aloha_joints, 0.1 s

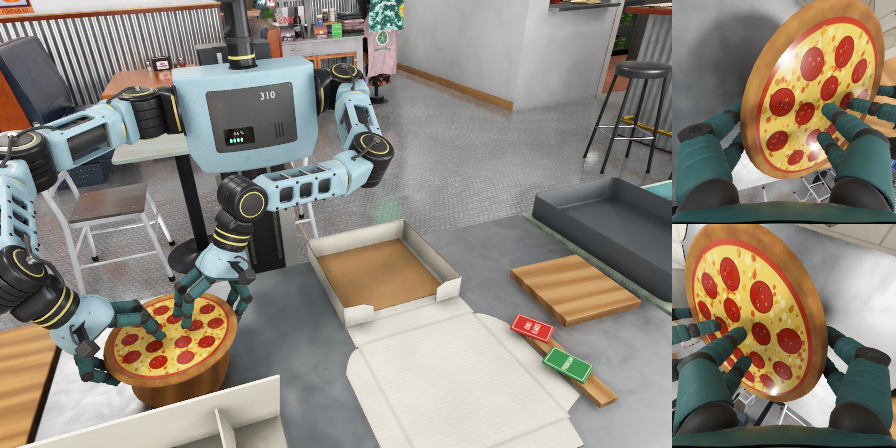R joints 89 51 -101 64 -58 83 -102, 530 -305 110, -16 44 -89, 29 -84 -46, 75, tips 18 -46 131, 19 45 131, -19 46 131, -19 -46 131. L joints 68 -3 -76 72 -116 69 0, 487 -180 110, 15 -44 -89, 30 -84 46, 76, tips 19 47 131, 19 -45 131, -19 -47 131, -19 47 131. Torso joints 687. Base. Camera 1127 -134 622, -83 26 -50, 33 94 -5
[1.194, -0.048, -1.323, 1.263, -2.018, 1.210, 0.006, 0.68, 0.019, 0.047, 0.131, 0.019, -0.045, 0.131, -0.019, -0.047, 0.131, -0.019, 0.047, 0.131, 1.545, 0.898, -1.761, 1.110, -1.012, 1.457, -1.780, 0.67, 0.018, -0.046, 0.131, 0.019, 0.045, 0.131, -0.019, 0.046, 0.131, -0.019, -0.046, 0.131, 0.687, 0.000, 0.000, 0.000]

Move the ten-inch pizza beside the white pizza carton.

[1.206, -0.012, -1.305, 1.306, -1.988, 1.228, -0.031, 0.54, 0.019, 0.047, 0.131, 0.019, -0.038, 0.131, -0.019, -0.035, 0.131, -0.019, 0.047, 0.131, 1.567, 0.933, -1.757, 1.198, -1.010, 1.438, -1.698, 0.54, 0.018, -0.046, 0.131, 0.019, 0.036, 0.131, -0.019, 0.038, 0.132, -0.019, -0.046, 0.131, 0.688, 0.000, 0.000, 0.000]
